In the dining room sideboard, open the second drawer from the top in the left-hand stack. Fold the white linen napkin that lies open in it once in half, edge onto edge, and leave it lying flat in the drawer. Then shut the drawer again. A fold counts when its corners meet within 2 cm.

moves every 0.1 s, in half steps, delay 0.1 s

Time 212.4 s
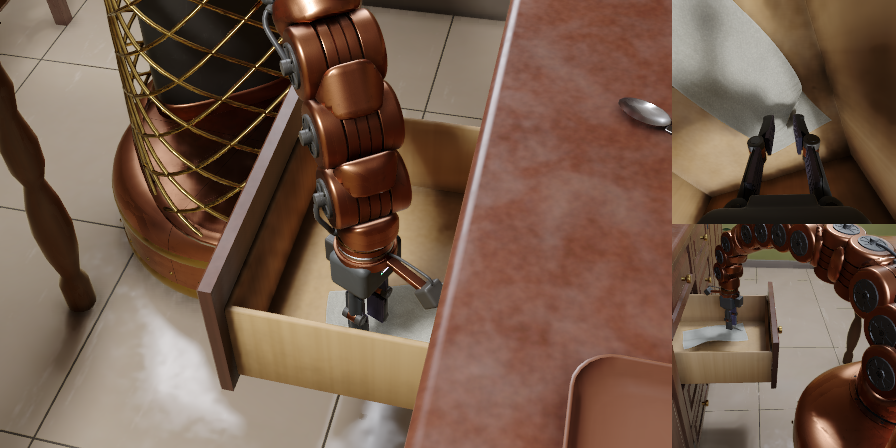C548 R500724414500600500437500422029e484623458

hold
hold
hold
R500484500
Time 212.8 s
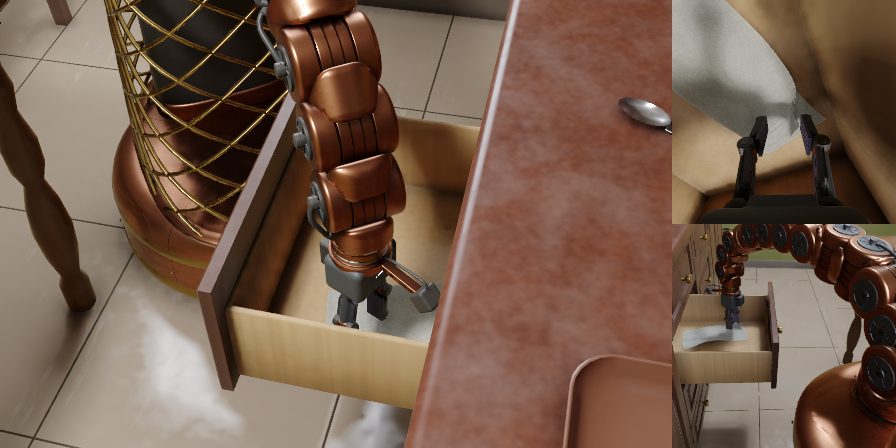C548 R498724413500600500437500422042e483623457

R500464503500498500500
R502442513500496500500
R503428525500492500500
R506420542501488501500
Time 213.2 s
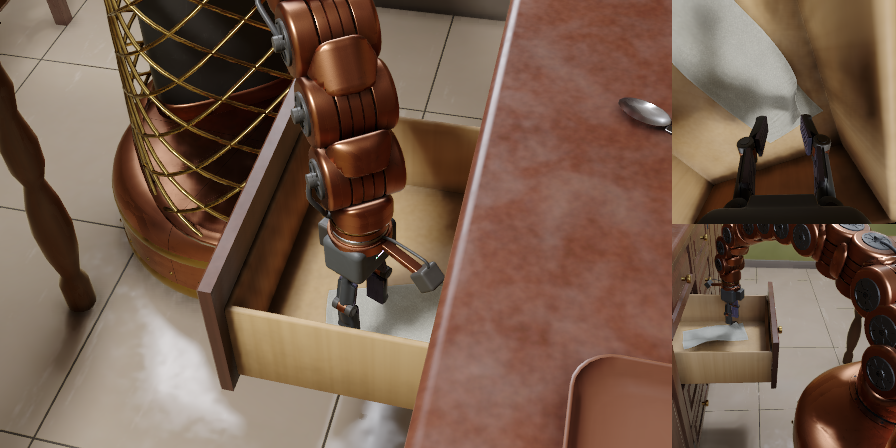C548 R499715415500600500439500421042e483617459

R509416554501484501500
R512418562501478501500
R513416564503474500500
R516416563503472500500
